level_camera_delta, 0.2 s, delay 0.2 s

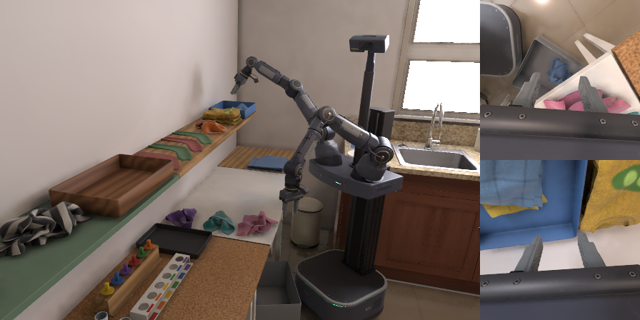R -36 338 2299, -51 86 6, -25 -8 -97, 51. L 255 798 1527, 0 100 0, -86 0 -52, 55. Base. Camera 1670, 0 33 94, 100 -1 0

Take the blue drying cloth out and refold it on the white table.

R507513503494536500497 L500500500 B500500500
